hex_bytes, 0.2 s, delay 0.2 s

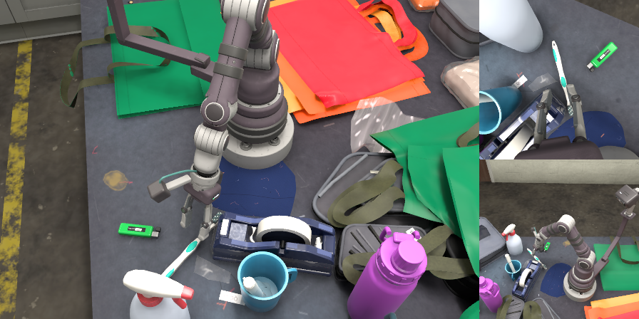R -75 692 377, -19 95 -24, -79 0 61, 27. Camera 777, 0 80 60, 100 0 0

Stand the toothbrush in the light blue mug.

8068068048037F07FEB43
